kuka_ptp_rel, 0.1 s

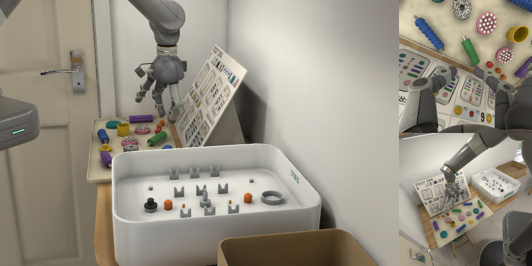R joints -57 35 19 96 -26 59 -96, 238 548 102, -4 2 -100, -93 35 5, 36, tips 0 -31 176, 30 125 157, 0 28 178, -30 125 157. Torso joints 758. Base. Camera 1130 -534 539, -55 77 -34, 81 58 0

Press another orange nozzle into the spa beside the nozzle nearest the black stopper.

PTP_REL {A1 -3.59, A2 1.51, A3 -1.22, A4 -2.28, A5 0.32, A6 0.53, A7 1.76}
GRIP(36.2)
SET_torso({t1 -1.2})
